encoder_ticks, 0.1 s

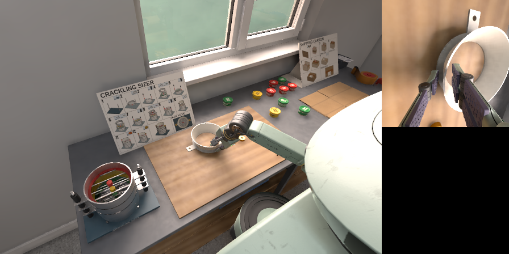R joints 95 81 -81 128 -104 81 -62, 648 -192 44, 41 3 -91, 91 7 41, 25. Torso joints 604. Base. Camera 180 211 736, 64 -35 -69, -48 -88 0
3126,2967,1124,3507,870,2969,1342,25,604,0,0,2048

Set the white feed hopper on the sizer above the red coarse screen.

3126,2968,1125,3507,870,2969,1342,0,604,0,0,2048
